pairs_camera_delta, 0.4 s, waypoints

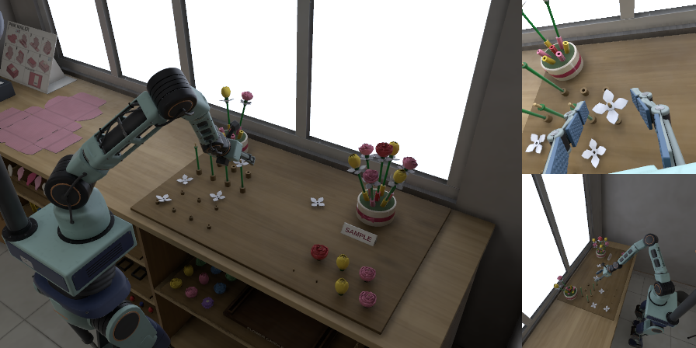R -74 -53 1730, 27 18 94, 94 18 -31, 76. Base. Camera 1152, -3 -80 -60

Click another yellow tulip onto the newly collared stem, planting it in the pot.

position x=+6 y=-6 z=-35 rotation rx=+0.0 ry=+1.2 rz=+0.9 | base forward=+0 left=+0 turn_left=+0.0
